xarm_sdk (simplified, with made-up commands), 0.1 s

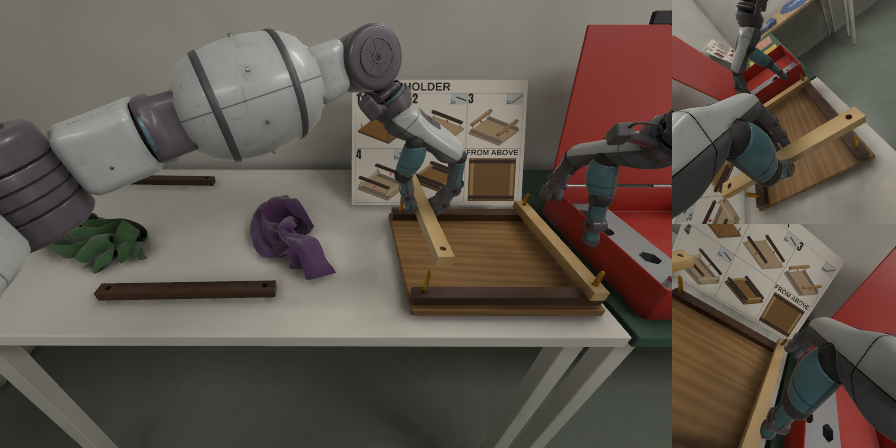R 751 -419 114, 1 0 -100, 100 -6 1, 119, tips 22 -12 152, 30 128 154, 6 128 155. L 749 -155 134, -1 0 -100, -1 100 0, 18, tips 21 -38 153, 30 -76 154, 6 -77 154. Base. Head 0 35. Camera 270 0 431, 81 0 -58, 0 -100 0
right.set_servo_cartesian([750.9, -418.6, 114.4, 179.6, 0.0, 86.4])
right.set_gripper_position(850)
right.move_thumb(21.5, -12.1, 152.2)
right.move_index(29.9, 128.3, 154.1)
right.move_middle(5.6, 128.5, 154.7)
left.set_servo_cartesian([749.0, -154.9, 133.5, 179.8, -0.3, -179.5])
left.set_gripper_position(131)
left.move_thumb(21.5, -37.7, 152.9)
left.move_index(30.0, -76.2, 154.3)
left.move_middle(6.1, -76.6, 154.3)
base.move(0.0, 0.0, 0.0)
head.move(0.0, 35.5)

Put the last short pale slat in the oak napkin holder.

right.set_servo_cartesian([750.5, -418.8, 114.5, 179.6, 0.0, 86.4])
right.move_thumb(21.4, -12.5, 152.7)
right.move_index(29.8, 128.4, 154.0)
right.move_middle(5.7, 128.4, 154.6)
left.set_servo_cartesian([751.0, -149.9, 124.5, 179.8, -0.3, -180.0])
left.set_gripper_position(24)
left.move_thumb(23.4, -59.7, 145.9)
left.move_index(29.4, -61.3, 149.3)
left.move_middle(6.4, -68.5, 151.2)
